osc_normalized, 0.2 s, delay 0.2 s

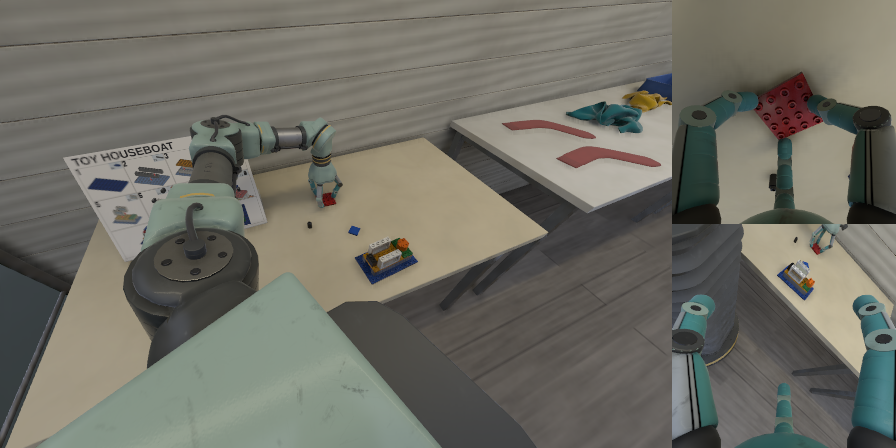R 385 -187 275, -4 82 -56, 100 3 -2, 142, tips 0 -82 147, 71 41 147, -71 41 147. L 454 550 20, 0 0 -100, 92 -39 0, 60, tips 0 36 146, 35 -18 146, -34 -18 146. Base. Camera 77 59 574, 44 49 -75, 75 -67 0

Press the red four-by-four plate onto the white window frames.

[0.000, 0.000, 0.000, 0.000, 0.000, 0.000, -1.00, 0.000, 0.000, 0.000, 0.000, 0.000, 0.000, 0.000, 0.000, 0.000, 0.000, -0.001, 0.029, 0.000, 0.000, 0.000, 0.40, 0.000, -0.009, -0.003, -0.012, 0.010, -0.003, 0.016, 0.011, -0.003, 0.000, 0.000, 0.000]
